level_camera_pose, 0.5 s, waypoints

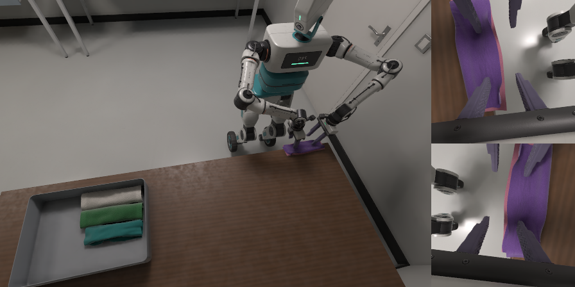R 540 1071 669, 24 97 3, 20 -2 -98, 59. L 659 1071 693, -23 97 -7, -20 2 98, 54. Base. Camera 1888, 5 86 51, 100 -6 0
R635768417524597503520498402059 L665768423477597493480502598054 B500500500

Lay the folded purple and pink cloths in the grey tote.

R635770418534590473519466408059 L665771424478590462481534592061
